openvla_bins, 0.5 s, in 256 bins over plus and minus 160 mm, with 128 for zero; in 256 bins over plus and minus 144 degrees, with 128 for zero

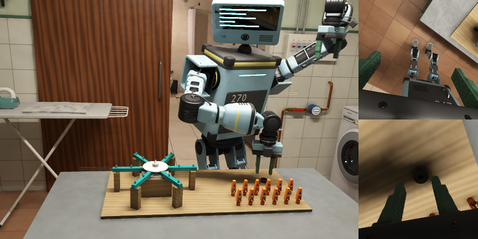R 341 207 1244, -4 96 27, 98 9 -15, 40. L 637 -275 1330, -4 96 27, -88 9 -47, 110. Base. Camera 1445, 4 -96 -27

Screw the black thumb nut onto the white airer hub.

131 133 130 128 128 128 93 128 128 128 128 128 128 255 128 128 128
